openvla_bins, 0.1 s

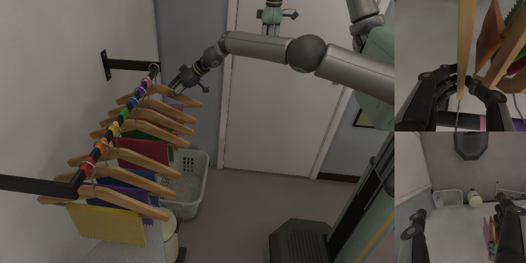R 287 -357 1033, 0 80 60, -16 60 -79, 126, tips 0 -75 145, 23 74 147, 0 74 147, -23 74 147. L -103 -161 1040, -69 47 56, -19 62 -76, 6, tips 0 14 144, 23 -9 146, 0 -9 146, -23 -9 146. Base. Camera 1729, 0 -80 -60

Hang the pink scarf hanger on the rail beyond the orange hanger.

128 128 128 128 128 128 255 128 128 128 128 128 128 128 128 128 128 128 128 126 130 131 128 129 130 0 128 128 128 128 128 128 128 128 128 128 128 128 128 128 128
